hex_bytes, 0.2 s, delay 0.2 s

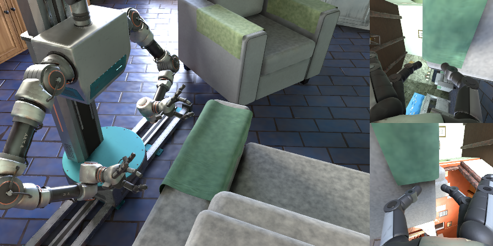R -152 876 689, 89 -25 -38, -23 -97 11, 40, tips 0 -30 145, 23 100 132, 0 28 146, -23 100 132. L 23 877 1095, 89 -26 -38, 24 96 -10, 40, tips 0 30 144, 23 -102 129, 0 -28 146, -23 -103 129. Base. Camera 1476, 0 66 75, 100 0 0

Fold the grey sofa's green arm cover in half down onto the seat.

8097AE8027AA7F8813ADC8008008008008008008008008008008008007FF83E803859801807AFB800800800800800800800800800800800800800800800
